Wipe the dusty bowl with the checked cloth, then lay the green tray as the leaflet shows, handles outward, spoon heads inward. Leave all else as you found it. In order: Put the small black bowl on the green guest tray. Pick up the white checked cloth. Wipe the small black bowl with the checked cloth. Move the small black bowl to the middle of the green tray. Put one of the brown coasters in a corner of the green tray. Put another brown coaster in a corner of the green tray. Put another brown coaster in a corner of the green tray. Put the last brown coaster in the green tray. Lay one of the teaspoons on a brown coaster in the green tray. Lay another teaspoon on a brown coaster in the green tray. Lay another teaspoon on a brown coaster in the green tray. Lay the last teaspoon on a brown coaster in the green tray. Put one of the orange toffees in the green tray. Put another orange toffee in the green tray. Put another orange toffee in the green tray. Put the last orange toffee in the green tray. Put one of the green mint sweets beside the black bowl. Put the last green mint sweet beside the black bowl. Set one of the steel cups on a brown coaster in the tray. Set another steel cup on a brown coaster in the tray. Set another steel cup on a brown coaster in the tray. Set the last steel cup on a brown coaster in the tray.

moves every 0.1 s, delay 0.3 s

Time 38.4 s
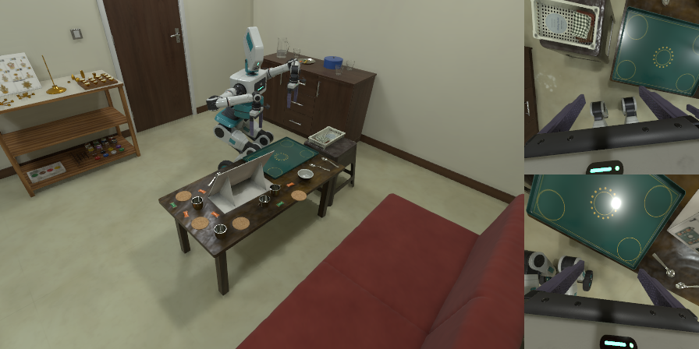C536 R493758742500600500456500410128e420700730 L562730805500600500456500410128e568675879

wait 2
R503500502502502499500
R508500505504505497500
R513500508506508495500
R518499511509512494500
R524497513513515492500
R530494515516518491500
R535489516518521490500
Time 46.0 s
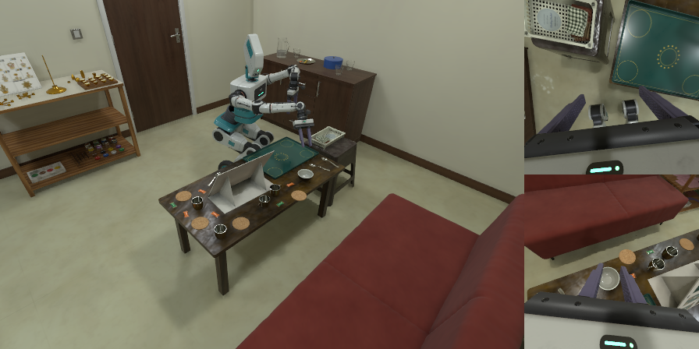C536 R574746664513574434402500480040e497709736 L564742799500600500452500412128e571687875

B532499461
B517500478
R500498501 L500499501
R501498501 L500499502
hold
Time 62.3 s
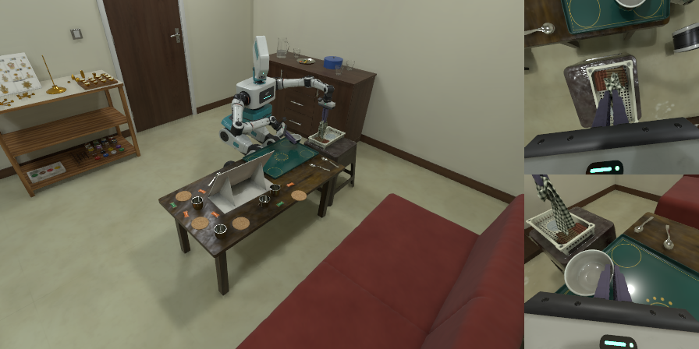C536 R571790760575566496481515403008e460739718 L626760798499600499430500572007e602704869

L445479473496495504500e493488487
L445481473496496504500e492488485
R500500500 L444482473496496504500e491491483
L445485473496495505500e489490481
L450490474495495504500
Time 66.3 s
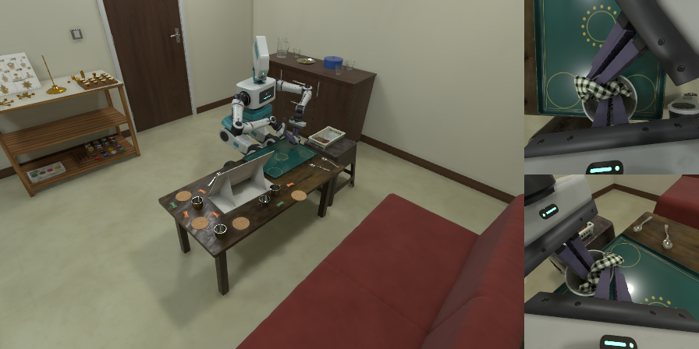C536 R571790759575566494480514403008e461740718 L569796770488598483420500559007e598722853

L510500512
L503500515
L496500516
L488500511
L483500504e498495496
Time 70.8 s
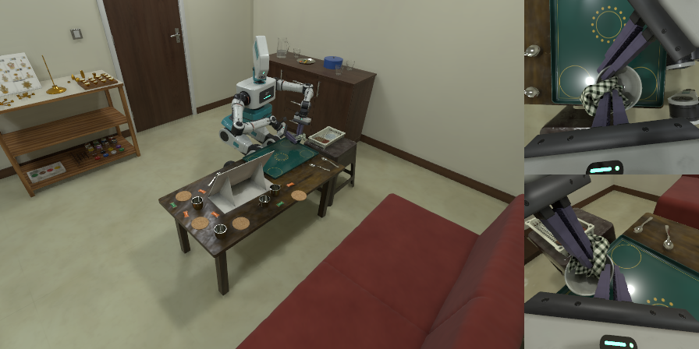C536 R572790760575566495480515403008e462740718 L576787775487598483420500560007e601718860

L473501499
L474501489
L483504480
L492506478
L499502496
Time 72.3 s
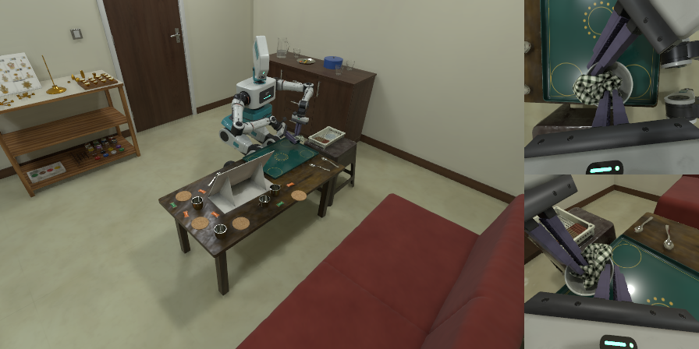C536 R571790760575566495480516403008e460739718 L573788776487598483420500559007e601718860

L496495495
L498498497
hold
L500500500
hold
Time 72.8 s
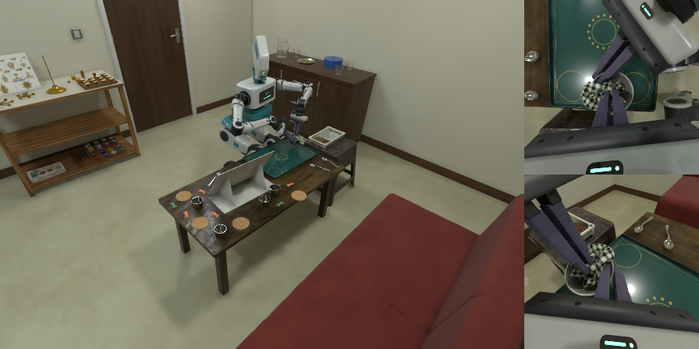C536 R571790760575566496481516403008e460739718 L570784772488598483419500559007e599716856

L500496500
L500475500
R500500500500499500500 L500453500e497476499
R502501500500494500500 L500445500e495470499
R505502500501488500500 L500447500e494473498
R508502501501481500500 L500454500e494479498
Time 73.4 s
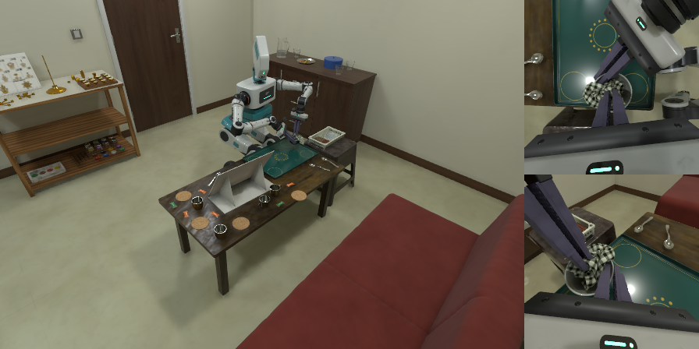C536 R571790760575566496481515403008e460739718 L570773772488598483419500559007e598711856

R509503503500476500500 L500464500e494483498
R509503503500477500500 L500477500e496489499
R508502502500479500500 L500487500e498494499
R508502502500480500500 L500493500e498495499
R508502504500480500500 Le499498500
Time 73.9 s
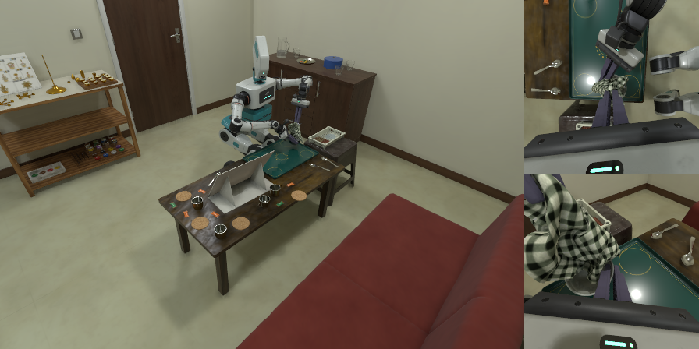C536 R575792761571566523516516403008e460731716 L570751772488598483419500559007e595700855

R507502506500480499500e514515503
R507502507500478499500e520523506
R507503508500475500500
R506503510500473500500
R506503510500473499500
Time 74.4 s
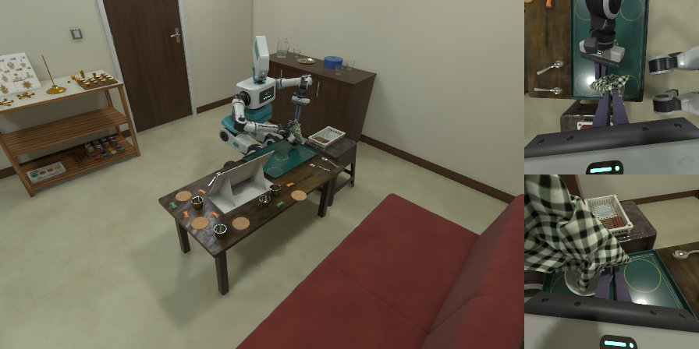C536 R580793763557566549553516416008e468734718 L570749772488598483419500559007e595699855

R505503510500474499500
R504504511499474499500
R503504511499474500500
R503504510499474500500 L500500500500500501500
R501503509499477500500
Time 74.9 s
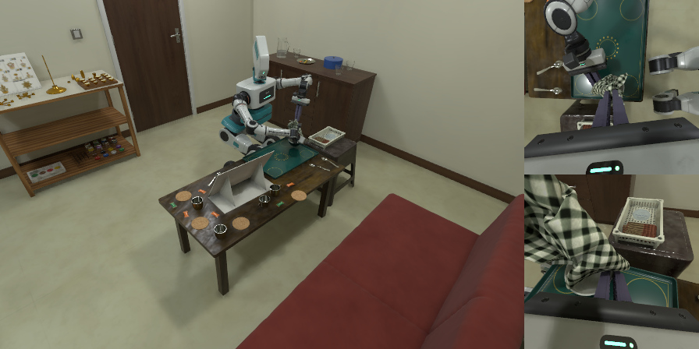C536 R583795768526566571587516454008e491740726 L570749772488598483419500559007e595698855

R500503507499483500500
R500503503499491500500
R500504500
R500504499
R500504500500500500500
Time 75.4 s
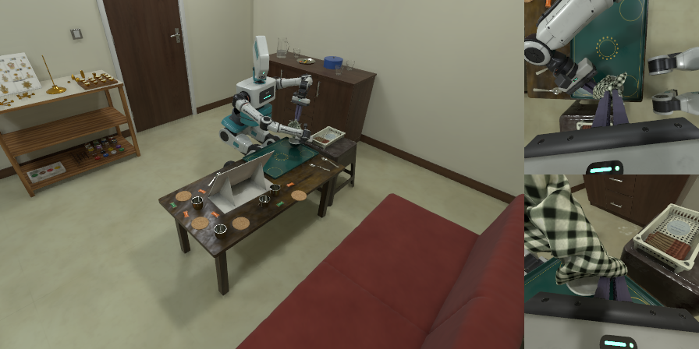C536 R583796773499566575598515488008e512740741 L570749772487598483420500559007e595699855

hold
R500500500500499501532
R500500500
hold
hold
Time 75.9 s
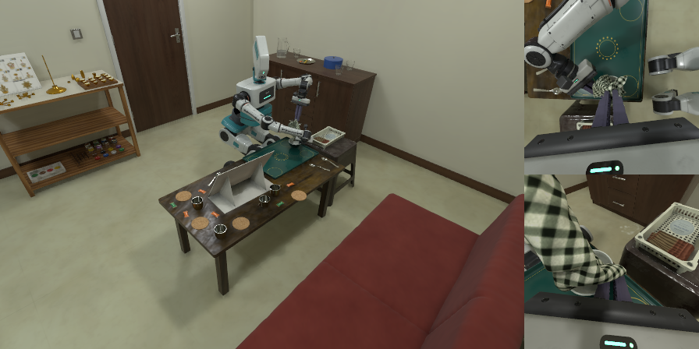C536 R583798773498566575598516489008e514740742 L570749772487598483419500559007e595699855

hold
hold
hold
R500500498500505500500e490500488
R500501496500510500500e476499477
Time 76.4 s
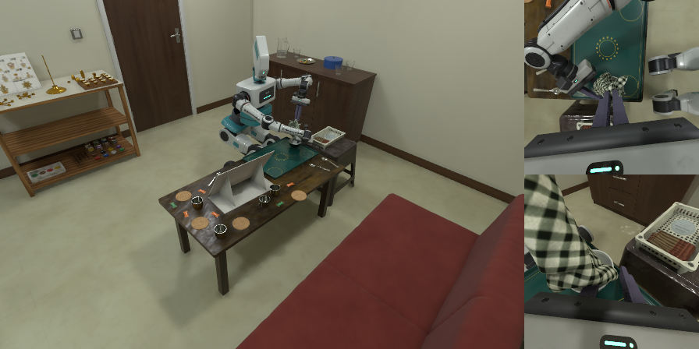C536 R583798773497566575598516489040e514740743 L570749772487598483419500559007e595699855

R499501492500517500500
R499500490500523500500
R498500489500526500500
R497500489501527499500
R496499490501527499500
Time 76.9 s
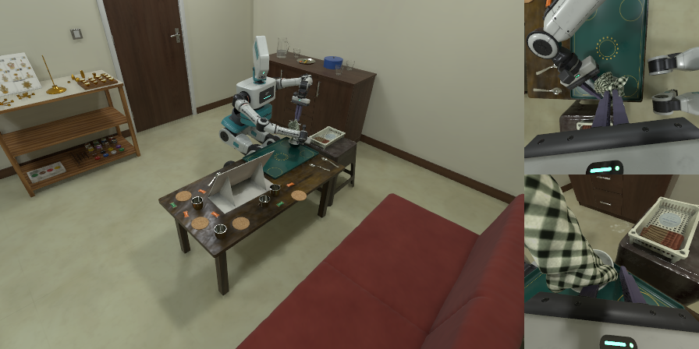C536 R583798770516567573593516465040e499740730 L570749772487598483419500559007e595699855

R495500491500526500500e457493483
R494500491500526500500e461487486
R493500491501526500500
R493500493501524500500
R493499495500522500500
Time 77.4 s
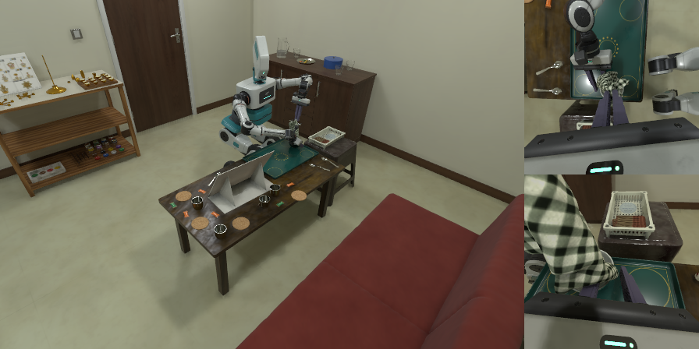C536 R581798764550567555563515424040e474738719 L570749772487598483419500559007e595699855

R493500496500520500500
R493500497501518500500e487495498
R493500498501518500500e487510501
R493501498501519501500e486522503
R492501497500522501500e488528505
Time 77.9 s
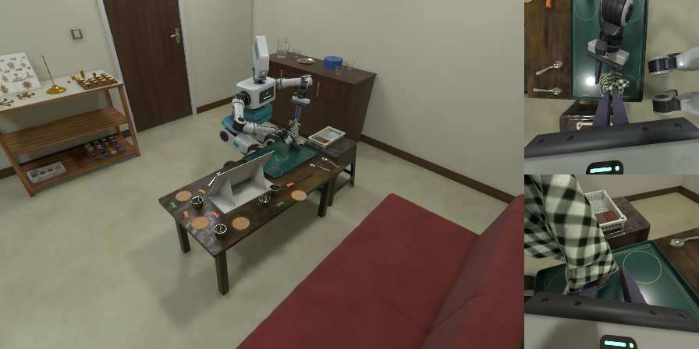C536 R576798761569566529525515404040e463731717 L570749772487598483420500559007e595699855

R491501495500525500500e494530508
R491499496500527499500e501529509 L500499500
R490499498500528499500e512527510
R490499500499528499500
R490500502499527500500
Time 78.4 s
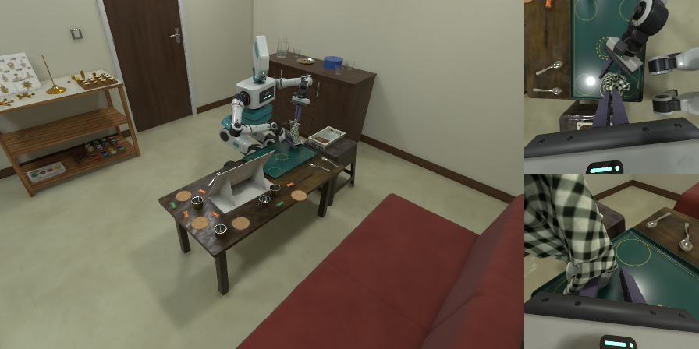C536 R571799760575567500486516402040e458745720 L570749772487598483419500559007e595699855

R490500503500527500500
R490500503500526500500
R492500504500521500500
R495501504500515501500
R497501502499508501500
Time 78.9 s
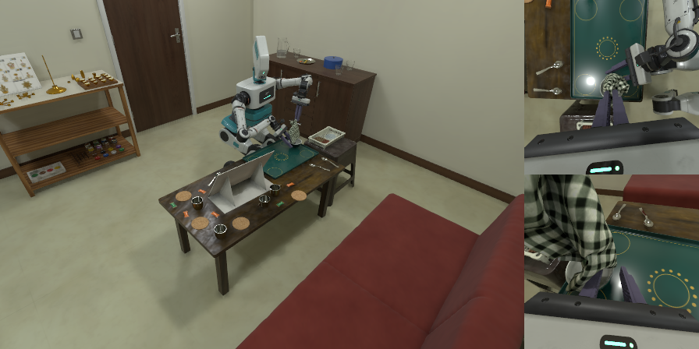C536 R565798761564566461436517425040e473761729 L570749772487598483419500559007e595699855

R499501501499503500460
Re503497499
hold
hold
hold
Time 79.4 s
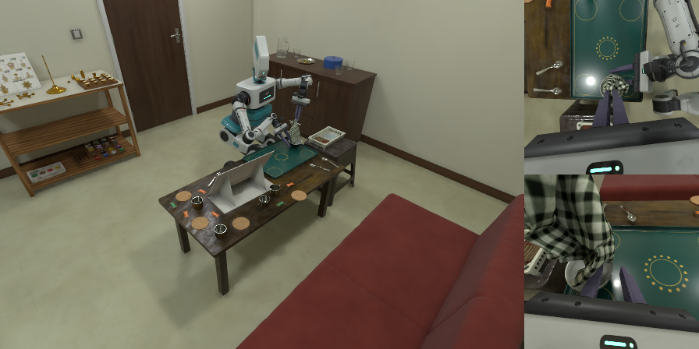C536 R564798762559566453428516432027e480765734 L570749772487598483420500559007e595699855

hold
R500500499
R500497499500499501500
R501494499500497501500
R503492499500493500500
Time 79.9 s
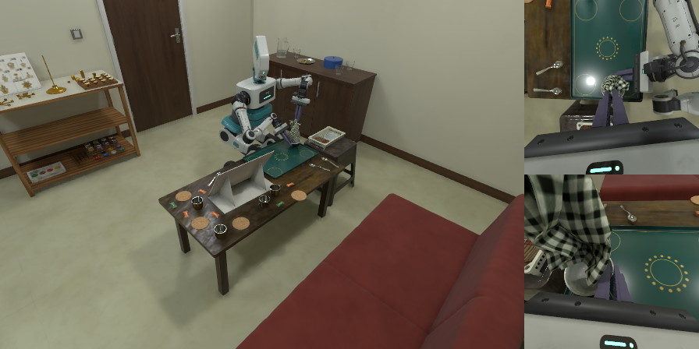C536 R564798762559566454429516432007e480765733 L570749772487598483419500559007e595699855

R504493497500488499500 L500503500
R507492497500482499500 L500521500
R510491497500477500500 L500541500
R511490497500475500500 L500548500
R510489498501475499500 L500546500e505520501
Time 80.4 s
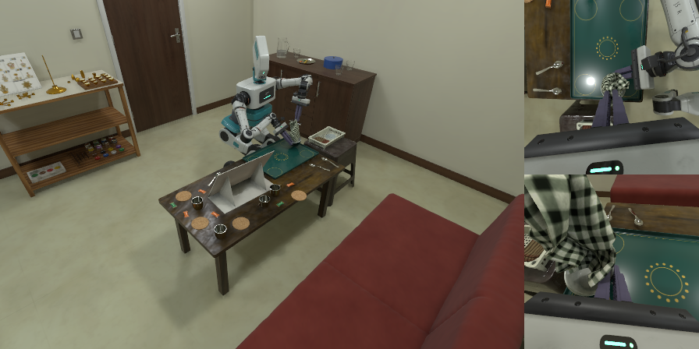C536 R566795761566566465442515420007e473759727 L570753772487598483419500559007e596701855

R508491499501480499500 L500543500e504518502
R505493499500486500500 L500539500e503518501
R503496499500492500500 L500533500
L500526500
R500500500 L500518500
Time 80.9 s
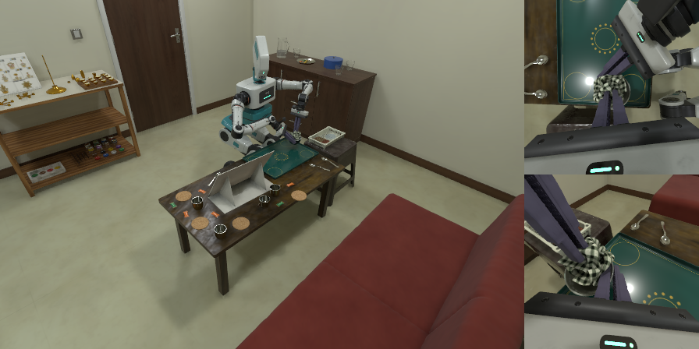C536 R571790760575566494478515404007e459746720 L570778772487598483419499559007e599712856

L500510500
L500504500
hold
hold
L500507500500500499500
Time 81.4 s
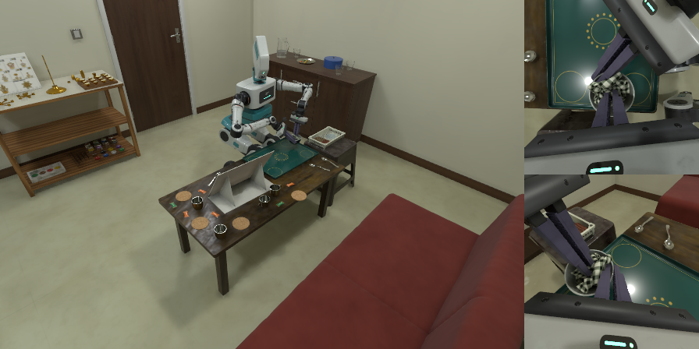C536 R571790760575566496481516403007e459745720 L570786772487598483420500559007e599717856

L500514500
L499516499
L499515496
L502510488
L502505484
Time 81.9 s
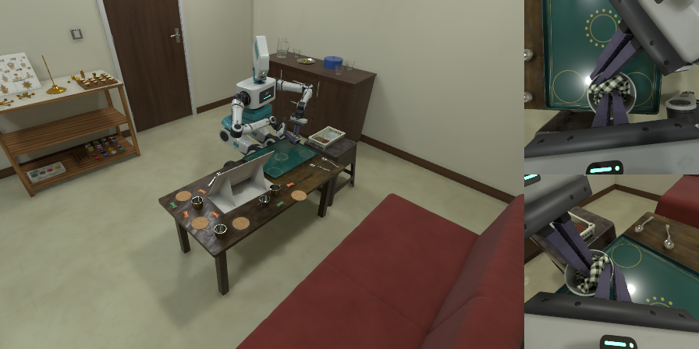C536 R571790760575566496481516403007e459745720 L570792772488598483420500559007e599720855

L494501491
L485498500e500496498
L478489507e501489502
L477481514
L490485521
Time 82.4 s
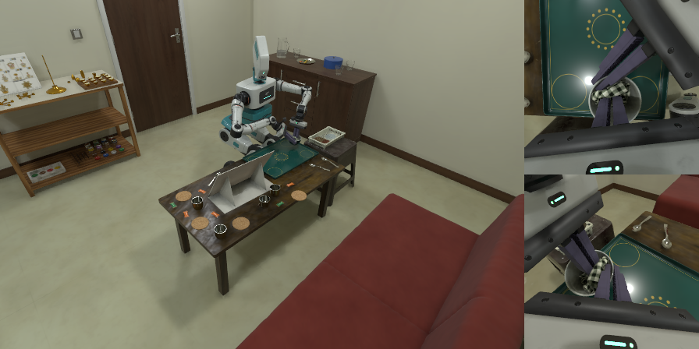C536 R571790759574567495480515403007e459745720 L568794768489598484419500559007e597721851

L505494525
L516499522
L524499514
L527500503
L527500493
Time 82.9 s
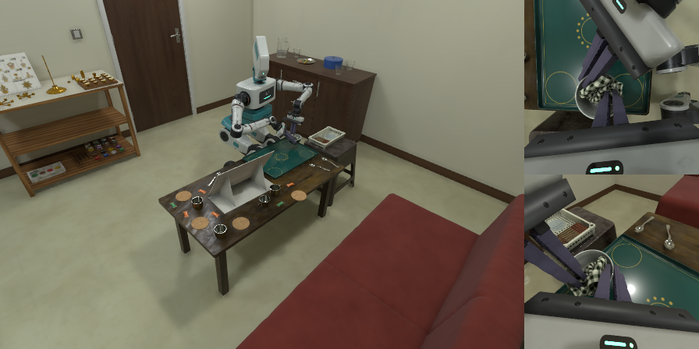C536 R571790760575566496481516403007e459745720 L568788779488598482419501559007e601717861

L521500483e495499487
L514500476
L504503473
L495505475
L499501493
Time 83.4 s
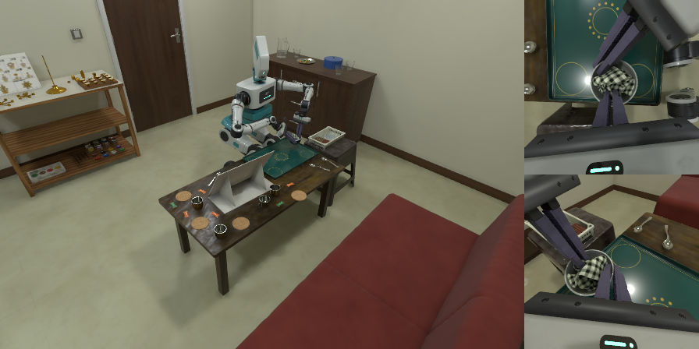C536 R572790759575566494479515403007e460745720 L578788773487598484420499560006e600718858

L507497513
L506497524
L500500526
L491502524e508496520
L483502519e504494511
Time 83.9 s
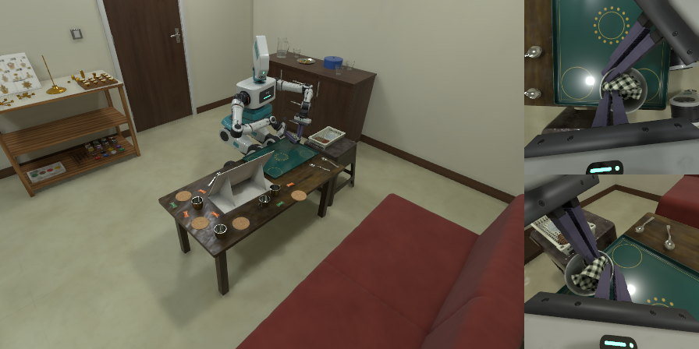C536 R572790761575566497482516403007e459745720 L577788774487598483420500560006e600719858

L477502510
L478502502
L495502501
L514503502
L523503497
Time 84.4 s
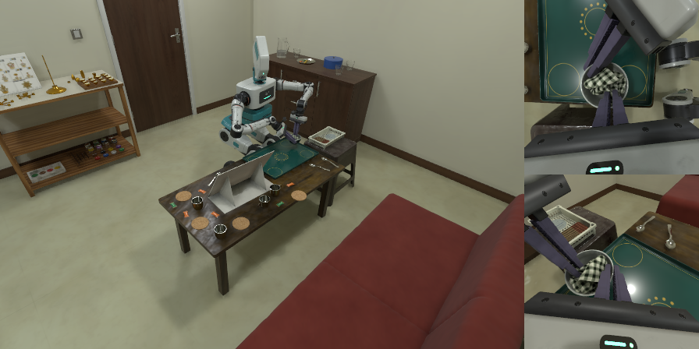C536 R571790761575566497482516403007e459745720 L569789779488598482419501559006e602717862

L521502489
L515502482
L510503478
L501503476
L495502479
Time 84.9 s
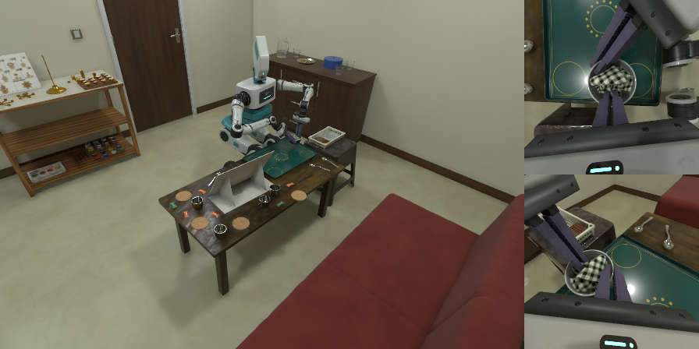C536 R572790759575566495479515403007e460746720 L577790775487598483420500560006e601719859

L498503499e500497501
L505503518
L500503527
L489504527
L478504517
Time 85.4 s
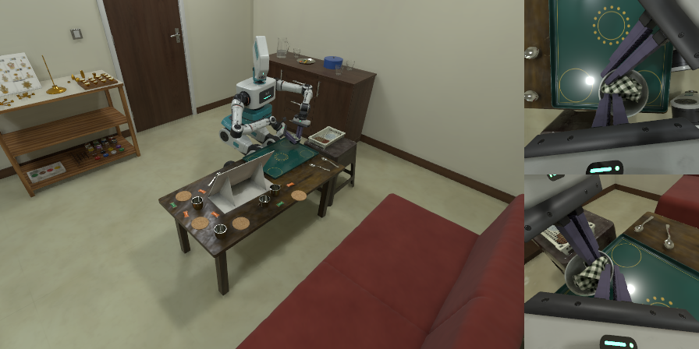C536 R571790761575566497482516403007e459745720 L577791772488598483420500560006e599719856

L476503506
L493503501
L512503500
L519503495
L517503487
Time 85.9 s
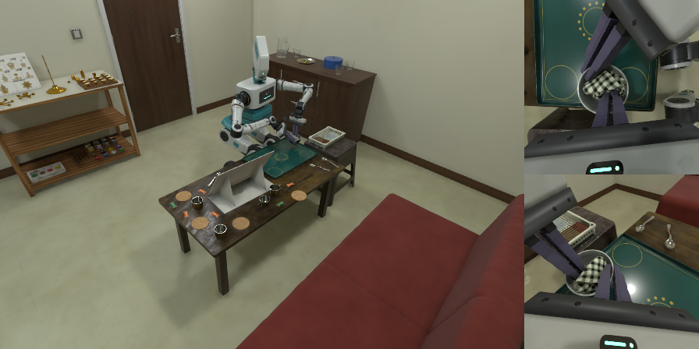C536 R571790760575566496481516403007e459745720 L570792778488598482419501559006e601719861

L510503481
L503503480
L494502481e492498482
L488500485
L489491496
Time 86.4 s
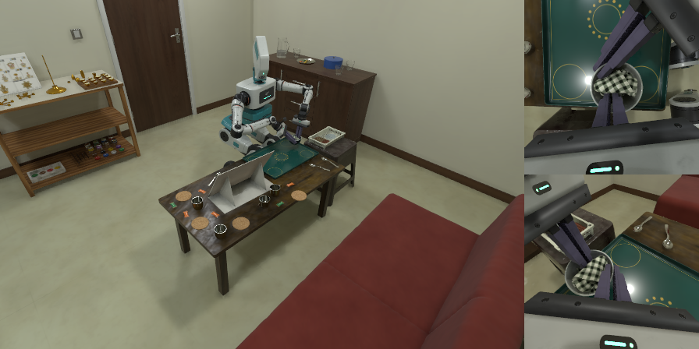C536 R571790759575566494480515403007e459746720 L575794770487598484420499559006e599721855

L493481506
L495473509
L496468508
L497461506
L498454504e499476504
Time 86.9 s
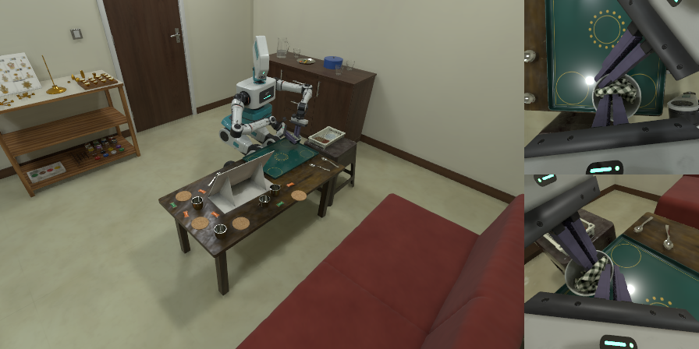C536 R571790760575566496481516403007e459745720 L571787770488598483419500559006e598717854

L500449502e496472501
L500447500e494473499
L500447500e492474497
L503449502e492476498
L512457507501501500500e495481502
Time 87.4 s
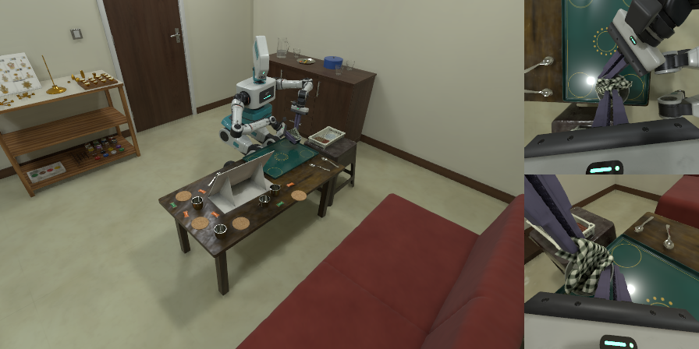C536 R571790760575566496481516403007e459745720 L570758772488598483420501559006e597704856

L524468512502502499500e498486507
L539481520503503498500e503492512
L549492526504504497500e507498516
L555500529504504496500e509503517
L557503529504504496500e507502516
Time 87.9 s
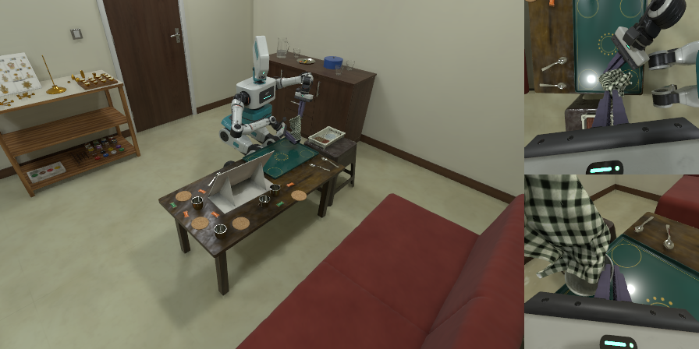C536 R571790760575566496481516403007e459745720 L584740779489599487422500562006e595695859

L558505530504504496500
L557505530504504496500
L555507529505504496500
L552508527504504496500
L545508523503503496500
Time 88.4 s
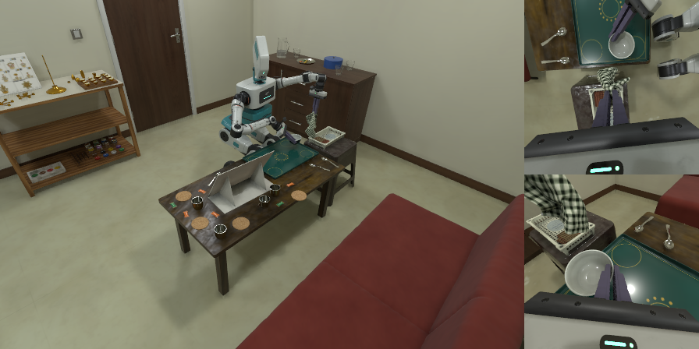C536 R571790760575566496481516403007e459745720 L613741793495600494427500568006e600697867

L536507518503503497500e500501499
L523505511502502497500e500498499
L514503506501501498500
L507501503
hold
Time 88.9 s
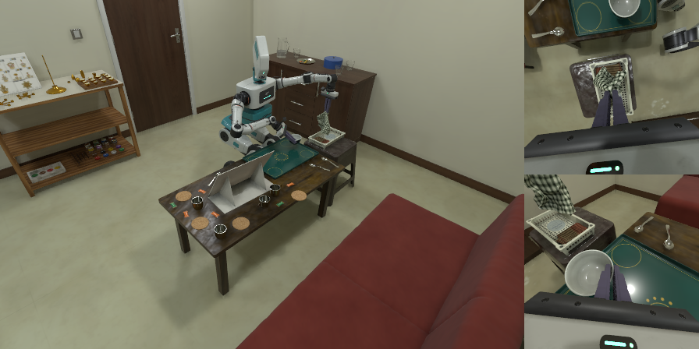C536 R571790760575566496481516403007e459745720 L634745804499600500431500572006e600698868

L500500500500500499500
hold
hold
hold
hold
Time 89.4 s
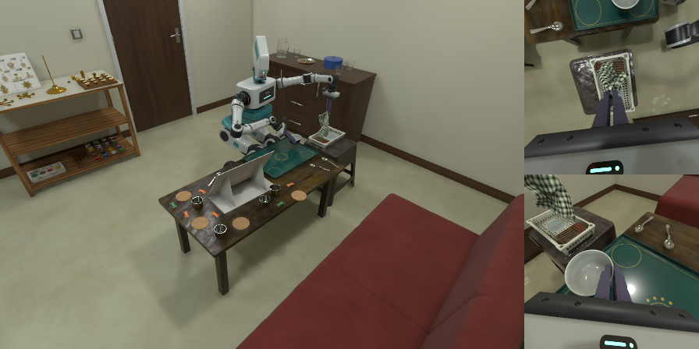C536 R571790760575566496481516403007e459745720 L636746805500600500431500573006e601698868

hold
hold
hold
hold
hold
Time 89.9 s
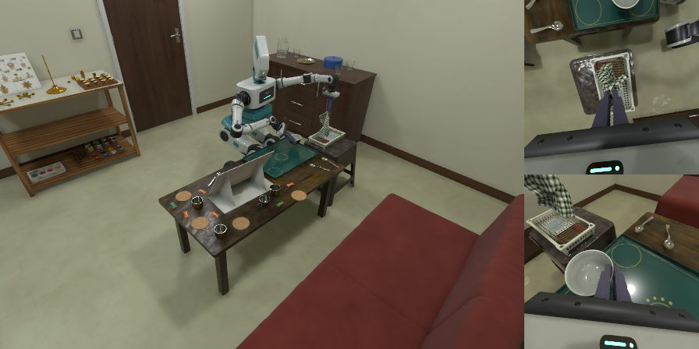C536 R571790760575566496481516403007e459745720 L636746805500600500431500573006e601698868

hold
hold
hold
hold
hold
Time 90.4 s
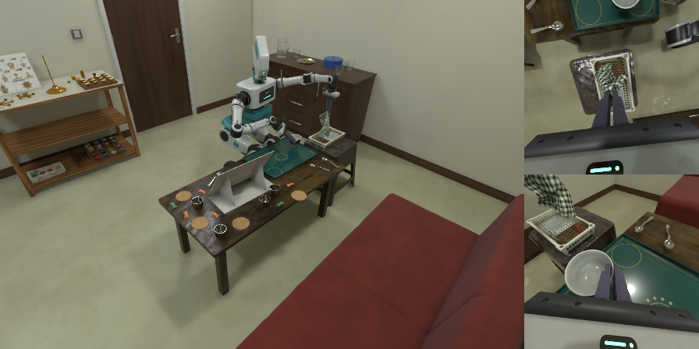C536 R571790760575566496481516403007e459745720 L636746805500600500431500573006e601698868

hold
hold
hold
hold
hold
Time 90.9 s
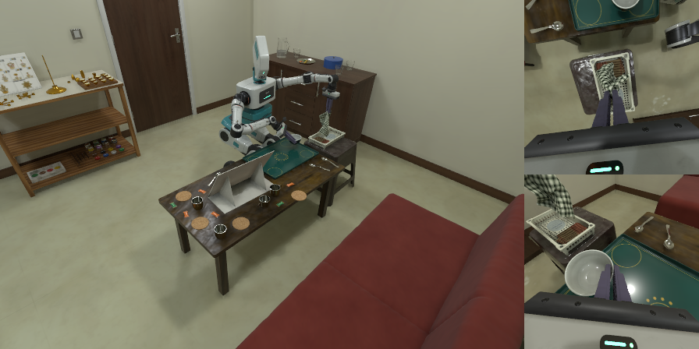C536 R571790760575566496481516403007e459745720 L636746805500600500431500573006e601698868

hold
hold
hold
hold
hold
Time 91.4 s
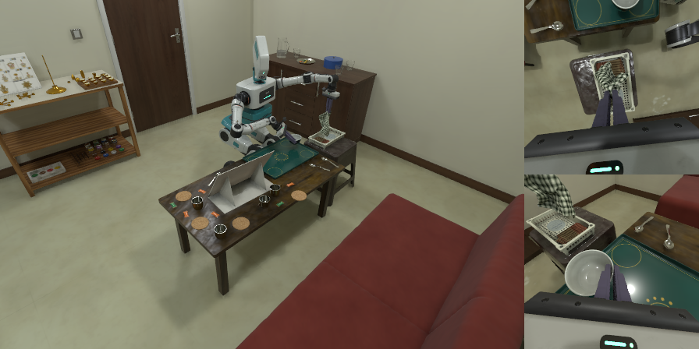C536 R571790760575566496481516403007e459745720 L636746805500600500431500573006e601698868

hold
hold
hold
hold
hold
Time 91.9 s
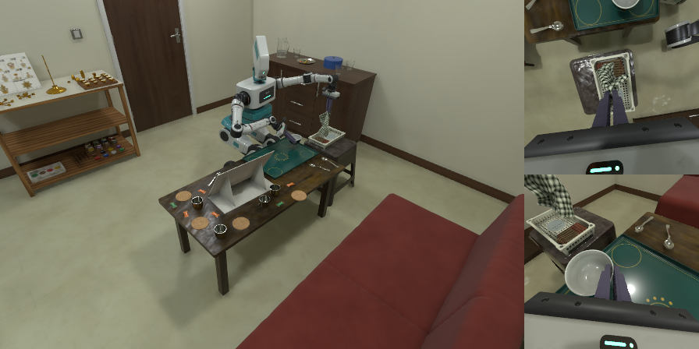C536 R571790760575566496481516403007e459745720 L636746805500600500431500573006e601698868

hold
hold
hold
hold
R502501500500494500500
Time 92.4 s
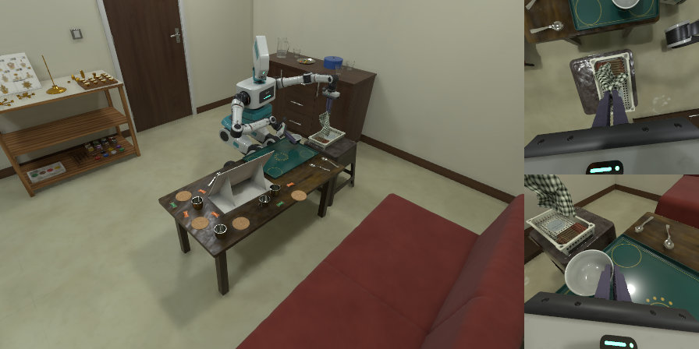C536 R571790760575566496481516403007e459745720 L636746805500600500431500573006e601698868

R505502501500487500500
R508503502500481500500
R509503502500476500500
R510503502501475500500
R510502503501476500500
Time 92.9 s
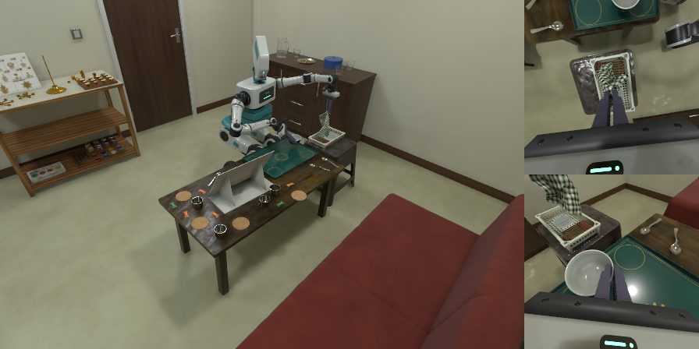C536 R573791760574567509498515401007e457742719 L636746805500600500431500573006e601698868

R509502504500477499500
R508502505500477499500
R508503507500475500500e526507504
R508503509500474500500e531508506
R507502510500473499500
